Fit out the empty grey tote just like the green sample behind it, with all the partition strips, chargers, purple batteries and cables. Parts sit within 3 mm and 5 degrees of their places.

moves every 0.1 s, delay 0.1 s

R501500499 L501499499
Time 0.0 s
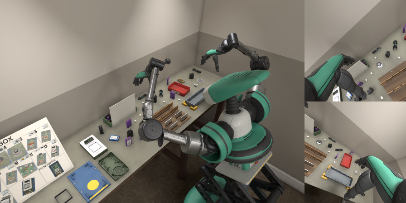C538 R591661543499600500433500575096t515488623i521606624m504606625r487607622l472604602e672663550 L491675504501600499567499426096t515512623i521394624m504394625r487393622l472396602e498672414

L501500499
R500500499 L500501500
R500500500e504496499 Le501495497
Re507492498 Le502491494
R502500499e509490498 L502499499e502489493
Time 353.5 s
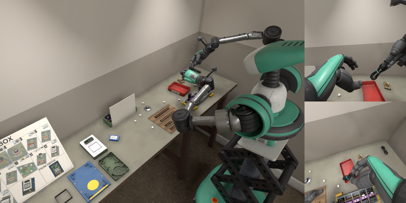C538 R572685583455579459478534591009t515534625i524558626m507557626r490543556l478542551e681621560 L559690554488567574580550467043t515482625i524425625m506424626r490459565l478461559e539685444

R513511467524477487500e503497498 L471508449477519499500e481467430
R514513466528474488500e503498499 L472508449475520500500
R514515467528474490500e503501500 L472507450475521502500
R513519469527477493500e501503501 L472507450476521503500
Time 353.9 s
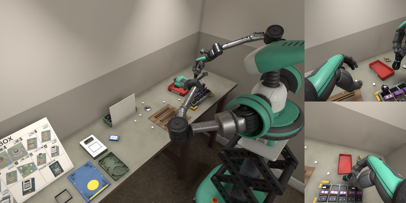C538 R580692568485598487446503584009t515534625i524558626m507557626r490543556l478542551e683620559 L545695529507590543563530428043t515482625i524425625m506424626r490460566l478461559e530668409

R509524477522481496500e497505503 L472508451477520505500
R505528485516485498500e495513508 L473508451479519506500
R502528492510491499500e494517510 L475509454482517506500
R501523498 L478508459485514506500
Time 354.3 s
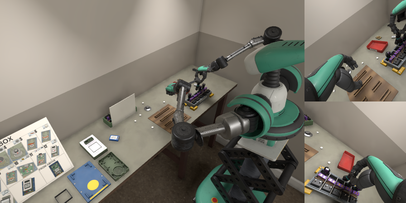C538 R583702562490599509429487569009t515534625i524558626m507557626r490543556l478542551e682622561 L535699509507599516542511410043t515482625i524425625m506424626r490460566l478461559e532662396

R500513500 L481508465489510505500
L484508470492507504500
R500500500 L489510479495504503500
L494512489497502501500
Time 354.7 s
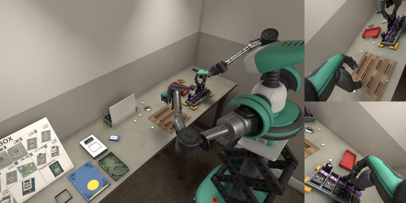C538 R582706562490599510428485568009t515534625i524558626m507557626r490543556l478542551e680626563 L528703494501600501528500404043t515482625i524425625m506424626r490460566l478461559e535660387

Rt501512496m499491495 L498510496
L499505499
hold
hold
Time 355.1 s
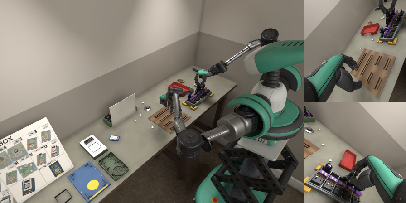C538 R582706562490599510428485568009t516533625i524558626m507557625r490543556l478542551e680626563 L526706493501600499527499404043t515482625i524425625m506424626r490460566l478461559e536661385

hold
R500501499500498500500
R500502499499497500500
R500504500499497500500
R500504501
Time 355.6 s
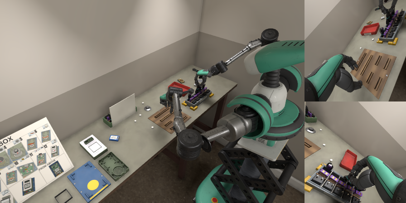C538 R582707562489599509427486567009t516533625i524558626m507556625r490543556l478542551e681626563 L526706492501600499527499404043t515482625i524425625m506424626r490460566l478461559e536661385

R500505500
R501504499
R501504499t499512497m499493497
R502504498
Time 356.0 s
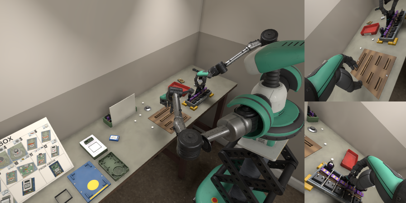C538 R582709562489599509426486566009t516533625i524558626m507556625r490543556l478542551e680627563 L526706493501600499527499404043t515482625i524425625m506424626r490460566l478461559e536661385

R501504499499500498500
R499503502497500497500
R497503504496500496500
R496503504497500496500
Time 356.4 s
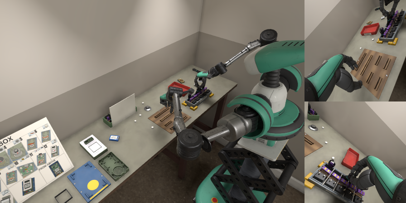C538 R582711562492599506426490566009t515533625i524558625m506557625r490543556l478542551e679627563 L527706493501600499527499404043t515482625i524425625m506424626r490460566l478461559e536661385

R496503503497500497500
R497503503497500497500
R497504503497500497500
R498505501
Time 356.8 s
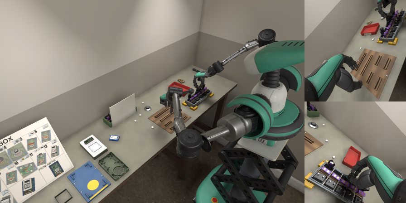C538 R581712563497600502425496566009t515533625i524558625m506557625r490543556l478542551e676627563 L526706493501600499527499404043t515482625i524425625m506424626r490460566l478461559e536661385

R500505500
R501505500
R501505500
R500506500
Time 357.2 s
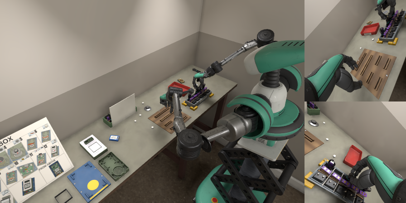C538 R581715563498600501425498566009t515533625i524558625m506557625r490543556l478542551e675628563 L527706493501600499527499404043t515482625i524425625m506424626r490460566l478461559e536661385

R500506500
R500505500
R500504500
R500503500
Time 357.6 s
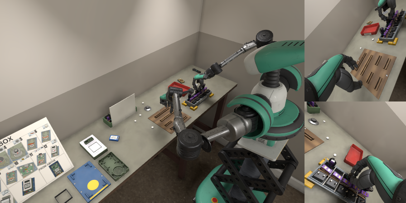C538 R581717563498600501425498566009t515533625i524558625m506557625r490543556l478542551e674629564 L526706493501600499527499404043t515482625i524425625m506424626r490460566l478461559e536661385

hold
R500500500
hold
hold
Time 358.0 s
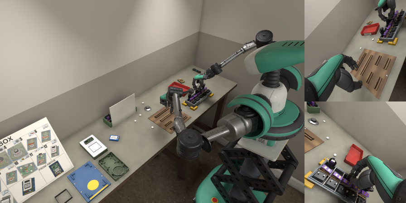C538 R581718563498600501425498566009t515533625i524558625m506557625r490543556l478542551e674629564 L527706492501600499527499404043t515482625i524425625m506424626r490460566l478461559e536661385

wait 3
Rt500509497i499496498m500494497
Rt500503499i500499499m500498499
Rt500499500i500501500m500501500
Rt500499500i500502500m500502500
Rt500498500i500502500m500502500
Rt500498500i500503500m500502500
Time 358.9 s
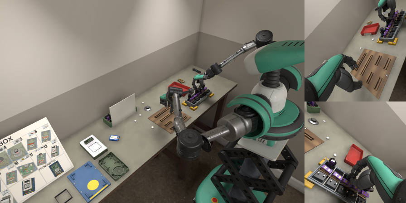C538 R581718563498600501425498566013t515531625i524559625m506559626r490543556l478542551e674629564 L527706493501600499527499404043t515482625i524425625m506424626r490460566l478461559e536661385

Rt500495500i500506500m500506500r500499501l500499501
Rt500495500i500507501m500508500r501497503
Rr500498506l500499504
Ri500503500r500499504l501499503
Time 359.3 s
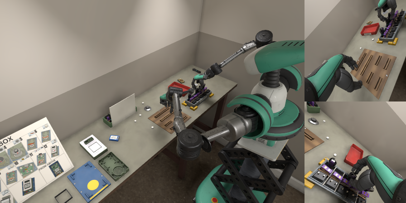C538 R581718563498600501425498566025t515526625i524567626m506566626r490540559l478541552e674629564 L527706493501600499527499404043t515482625i524425625m506424626r490460566l478461559e536661385

Rt500500499r500500503l501499506
Rr500500502
R501498500r500500502l500499504
R501489500r500500502l500500502
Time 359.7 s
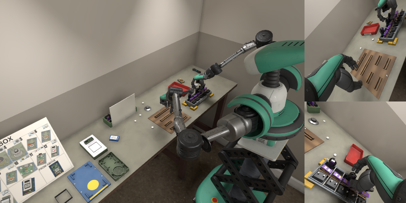C538 R581718563498600501425498566026t515526624i524568625m506567626r490540562l479539558e674629564 L527706493501600499527499404043t515482625i524425625m506424626r490460566l478461559e536661385

R500479500r500500502
R500473499r500500502l501500501e511494498
R500473499r500500502e512501501
R500477499e510499500
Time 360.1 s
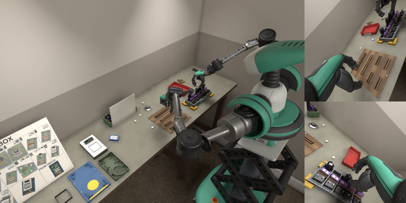C538 R581709563498600501425498566027t515526624i524568625m506567626r490540565l479539559e677627563 L526706492501600499527499404043t515482625i524425625m506424626r490460566l478461559e536661385

R500483500r500500501e507497499
R500490500
hold
hold
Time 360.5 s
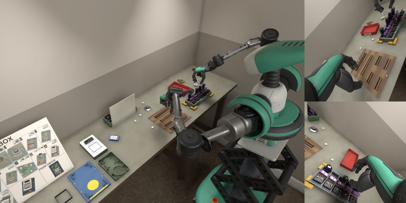C538 R581702563498600501425498566027t515526624i524568625m506567626r490540566l479539560e680626563 L527706493501600499527499404043t515482625i524425625m506424626r490460566l478461559e536661385

hold
B502498505
B508493518
B516487535
B523483550
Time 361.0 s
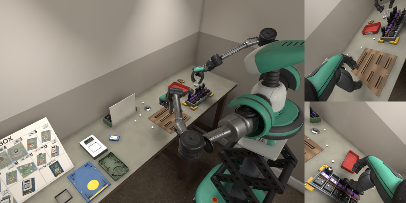C538 R576702563498600501423498563027t515526624i524568625m506567626r490540566l479539560e677626565 L525706490501600499531499405043t515482625i524425625m506424626r490460566l478461559e538661384

B527480559
B528479560
B525481554
B519485542
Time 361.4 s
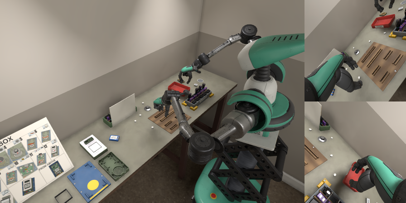C538 R555703564498600500413498549027t515526624i524568625m506567626r490540566l479539560e655626582 L516706483501600499546498411043t515482625i524425625m506424626r490460566l478461559e547661380

B511491525
hold
hold
hold
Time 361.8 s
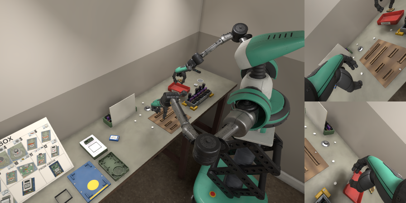C538 R547703562498600500410498544027t515526624i524568625m506567626r490540566l479539560e643626588 L514706480501600499552499414043t515482625i524425625m506424626r490460566l478461559e552661378

hold
hold
hold
hold
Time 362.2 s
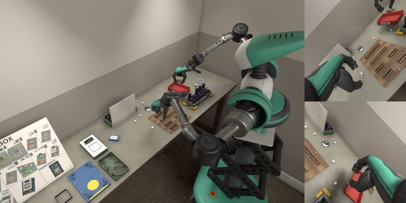C538 R547703562498600500410498544027t515526624i524568625m506567626r490540566l479539560e643626588 L514706480501600499552499414043t515482625i524425625m506424626r490460566l478461559e552661378

hold
R504494506500502500500t500494501i500506500m500506500
R509491516500505500500t500492501i500508500m500509500
R516497528500510500500
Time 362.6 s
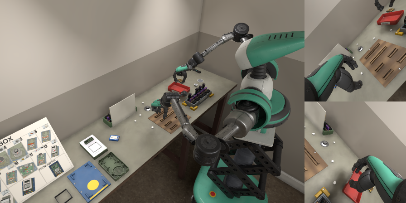C538 R548701564498600500411498546032t515524624i524570625m506570626r490540566l479539560e644626588 L514706480501600499552499414043t515482625i524425625m506424626r490460566l478461559e552661378

R522505538500516500500t500496500
R527511546500522500500
R529512550500527500500
R530513552500532499500
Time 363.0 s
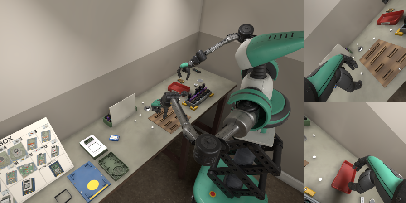C538 R559704582498600500427498568043t515518625i524575625m506576626r490540566l479539560e654629591 L514706480501600499552499414043t515482625i524425625m506424626r490460566l478461559e552661378

R530513553500535499500e512512505
R529513553500536499500e507511504
R529512553501538499500e503508503
R530513553501539499500
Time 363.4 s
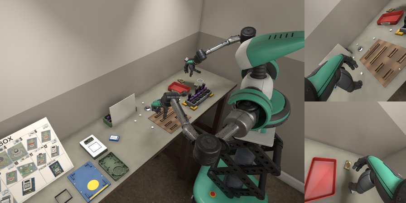C538 R571709604498600500470500595043t515518625i524576625m506576626r490540566l479539560e661634594 L514706480501600499552499414043t515482625i524425625m506424626r490460566l478461559e552660378

R530513553501538499500
R530513553500538499500
R530512554500537499500
R529512553501534499500
